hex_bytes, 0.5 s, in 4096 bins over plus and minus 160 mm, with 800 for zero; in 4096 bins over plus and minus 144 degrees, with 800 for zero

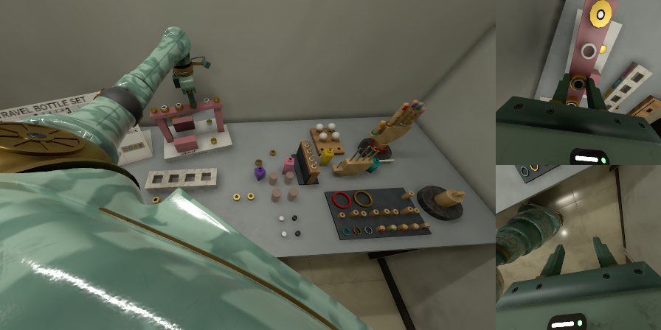R 479 392 -45, -1 100 0, 100 0 -7, 54. L -224 452 615, -1 100 -2, 31 -1 -95, 31. Base. Head 35 56. Camera 664, 0 83 56, 100 0 0

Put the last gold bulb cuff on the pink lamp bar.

8008008008008008008138008017A38008008008C6800800800800800
